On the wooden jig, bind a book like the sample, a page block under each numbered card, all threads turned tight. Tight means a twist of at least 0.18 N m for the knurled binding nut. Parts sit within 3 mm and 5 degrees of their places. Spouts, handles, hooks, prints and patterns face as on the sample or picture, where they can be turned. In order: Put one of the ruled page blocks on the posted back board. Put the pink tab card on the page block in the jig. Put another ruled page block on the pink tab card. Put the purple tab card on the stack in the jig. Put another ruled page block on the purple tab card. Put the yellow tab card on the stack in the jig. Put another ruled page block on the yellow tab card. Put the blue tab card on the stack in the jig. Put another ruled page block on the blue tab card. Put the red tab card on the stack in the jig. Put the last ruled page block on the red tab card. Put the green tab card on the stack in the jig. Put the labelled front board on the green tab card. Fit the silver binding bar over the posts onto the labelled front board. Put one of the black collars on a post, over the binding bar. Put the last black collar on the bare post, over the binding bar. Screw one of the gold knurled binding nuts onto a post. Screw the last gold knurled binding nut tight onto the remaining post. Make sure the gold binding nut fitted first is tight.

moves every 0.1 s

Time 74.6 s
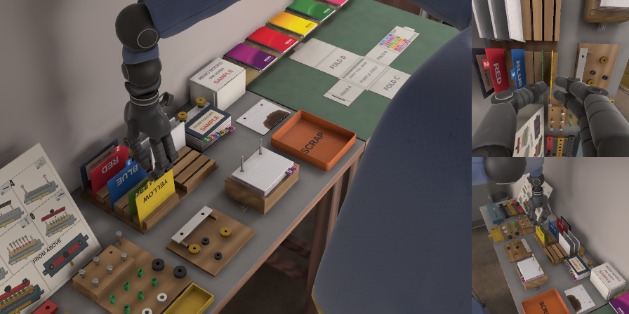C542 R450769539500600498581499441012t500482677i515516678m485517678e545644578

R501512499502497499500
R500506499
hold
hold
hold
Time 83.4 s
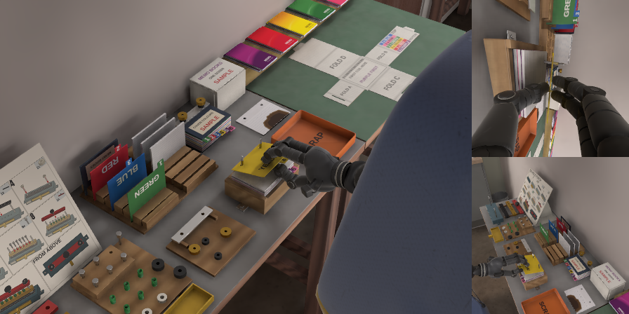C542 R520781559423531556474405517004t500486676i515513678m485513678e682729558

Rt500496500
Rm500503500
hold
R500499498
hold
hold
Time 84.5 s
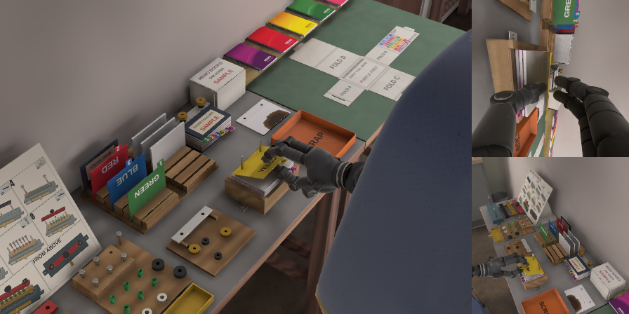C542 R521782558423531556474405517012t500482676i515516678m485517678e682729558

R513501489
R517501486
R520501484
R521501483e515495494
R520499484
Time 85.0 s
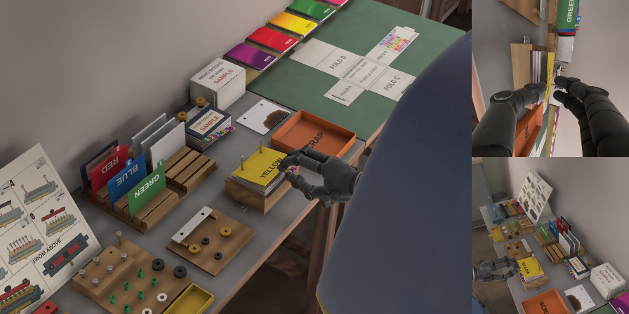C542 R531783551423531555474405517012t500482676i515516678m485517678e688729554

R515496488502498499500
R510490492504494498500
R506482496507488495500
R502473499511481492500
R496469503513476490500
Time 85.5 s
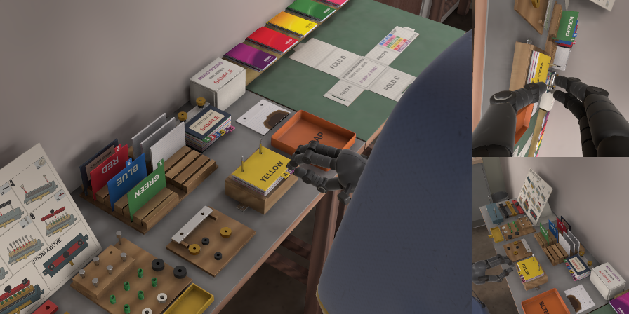C542 R534775549416532543464407499012t500482676i515516678m485517678e697716558

R490473506514474489500
R486476507515473489500
R481482509514473489500
R475487512514474489500
R471491515514474488500
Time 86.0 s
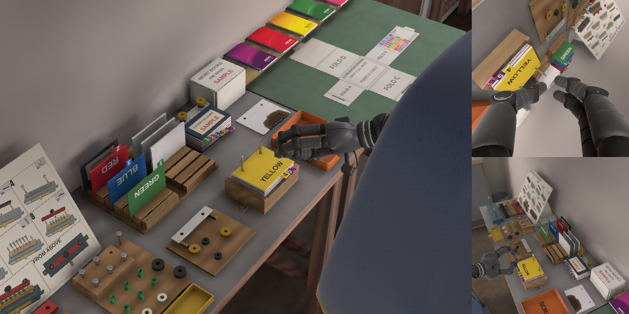C542 R524766553410541513458420457012t500482676i515516678m485517678e701692569

R468493515514474488500
R465495517514473488500
R463496517515473488500
R461496518515472487500
R459496518516472486500e436483535
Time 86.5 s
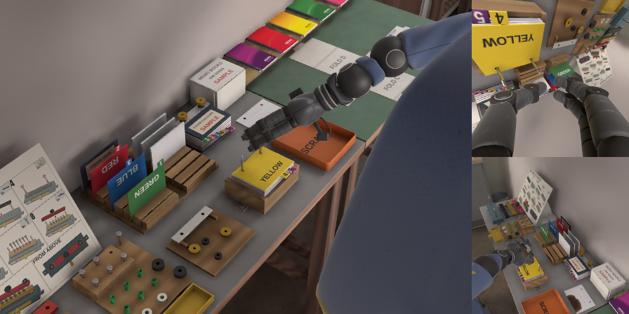C542 R506765560420558486474444421012t500482676i515516678m485517678e682685583

R457495518517471486500e426479536
R456496518517471486500e421477533
R457496517517471486500e415474529
R458495516517472487500e412469524
R459496515517473487500
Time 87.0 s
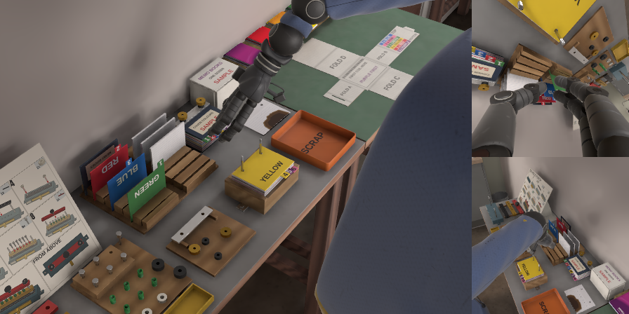C542 R487765568443578472506471405012t500482676i515516678m485517678e642673598

R460496515516474487500
R461496514516474487500
R462497513516475488500
R463497512516476488500
R464497511516476489500
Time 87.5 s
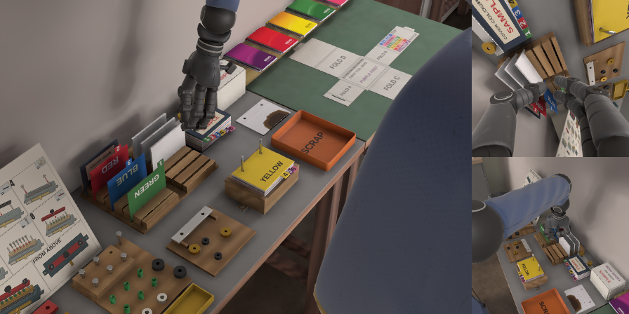C542 R467765577475594478549492413012t500482676i515516678m485517678e598656599

R465498510516475489500
R467501510516474488500e412469472
R474506507515477489500
R481511504513480491500
R491516501510486494500
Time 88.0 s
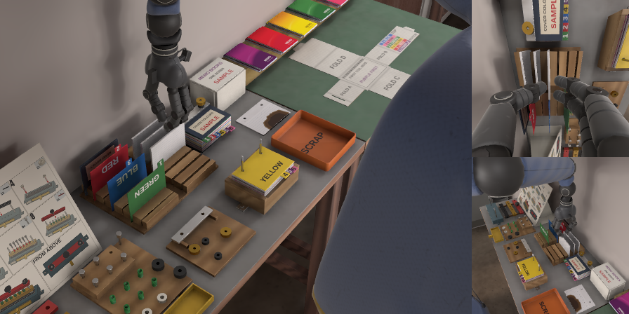C542 R455769581498600496579499439012t500482676i515516678m485517678e560643587

R496517500506492497500
R500514499503497499500
R500508498
R500503498
R499501498
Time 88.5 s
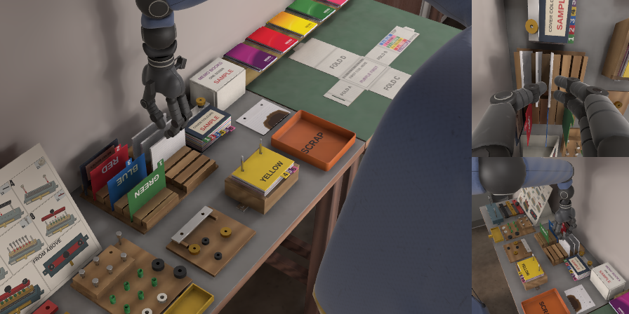C542 R454774581500600499582500442012t500482676i515516678m485517678e555645584

hold
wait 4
R500498499
hold
hold
hold
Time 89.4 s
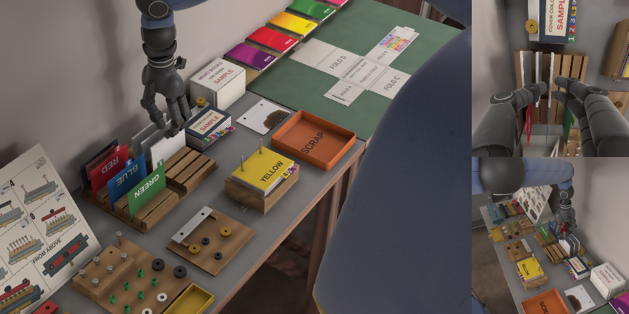C542 R454774582500600499582500442012t500482676i515516678m485517678e555645584

R501501499
R501505499
R501511498
R500516498
R499518498
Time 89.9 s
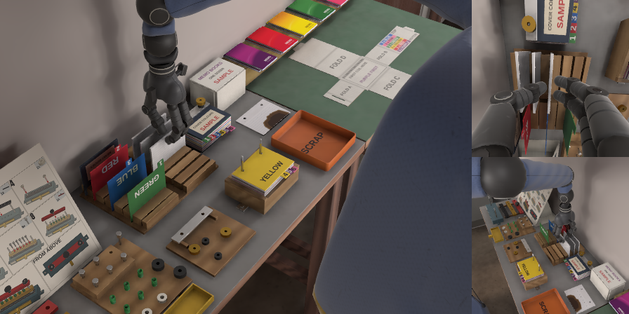C542 R455780582500600499581500442012t500482676i515516678m485517678e554649583

R499517498t500503500i500496500m500496500
R499513498t500504500m500495500
R500508499i500496500m500495500
Rt500504501i500495500m500495500
Rt500504501m500495500
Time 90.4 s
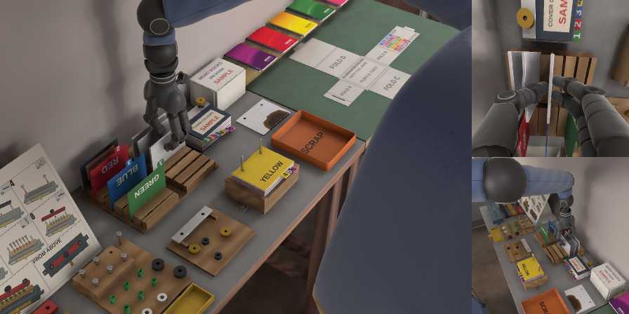C542 R454785582500600499582500442003t500486677i515511678m485511679e553653583

Rt500499500i500495500m500499500
Rt500510495i500493497m500492496
Rt500520489i500485493m500484492
Rt500529484i500480489m500478489
hold
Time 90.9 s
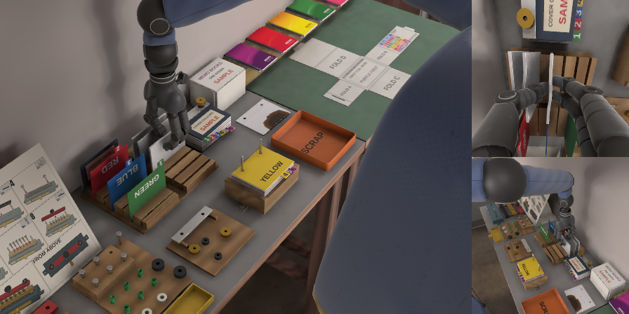C542 R454785582500600499582500442000t500488676i515509678m485510678e553653583

R500493498i500479489m500478489
R500485498
R499472499
R499460499
R500450499500501500500e505470503
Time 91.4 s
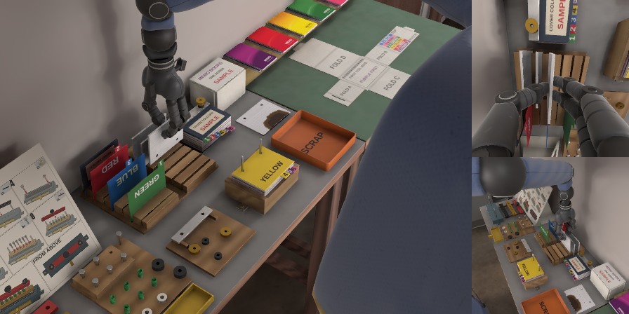C542 R454773582499600500582500442000t500489676i515509678m485510678e555647584

R501448499499503500500e507469503
R504454498495508503500
R510466496491513505500
R519481496488519508500e550505522
R525492492485523510500e565518526
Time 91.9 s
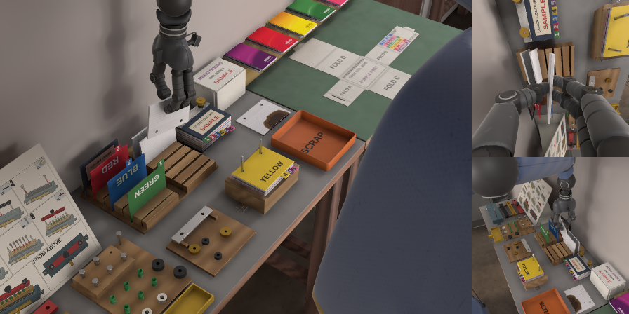C542 R459755580489599488567499426000t500489676i515509678m485510678e570638591

R529497491484525512500e577529526
R530499490483526512500
R530501489483526512500
R530502488483526512500
R531502489483526512500
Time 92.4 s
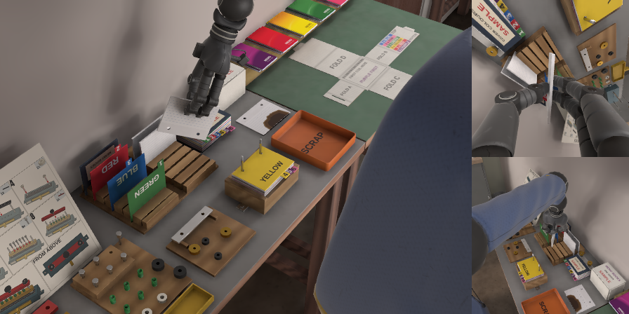C542 R474755575460588473529484406000t500489676i515509678m485510678e610654601

R532501489482526513500
R533501488482528513500e587540490
R534502487481529514500e588539483
R534502485481529515500e586537477
R535503486481530515500
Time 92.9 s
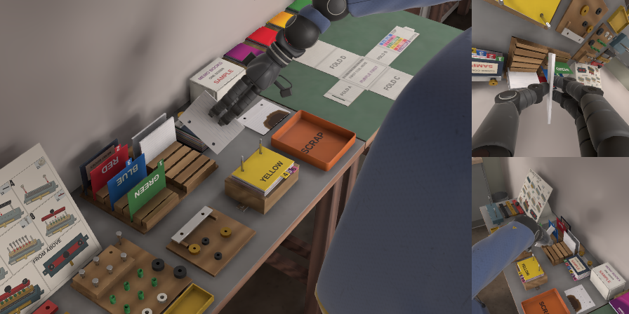C542 R490755570429566476488456411000t500489676i515509678m485510678e654673596

R534502486481530514500
R534502485481530514500
R532502485482529514500
R531503485483528514500
R530505486483528514500e541519471
